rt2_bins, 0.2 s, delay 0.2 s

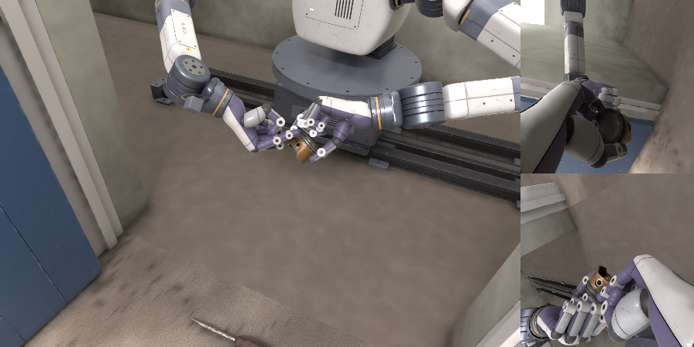R 514 153 337, -63 77 7, 16 22 -96, 0, tips 22 44 80, 20 51 126, 6 44 75, -10 41 67, -22 39 60. L 514 176 314, 65 -35 -67, 9 92 -39, 25, tips 19 -13 125, 16 -70 124, 6 -36 74, -10 -43 56, -22 -42 51. Base. Camera 1010 461 746, -58 -46 -67, -62 78 1

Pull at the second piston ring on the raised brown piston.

0 127 128 129 128 128 128 255 128 128 128 128 127 127 128 128 128 128 128 128 128 128 128 128 128 128 128 128 128 230 128 128 128 128 128 128 128 128 128 128 128 128 128 128 128 128 128 128
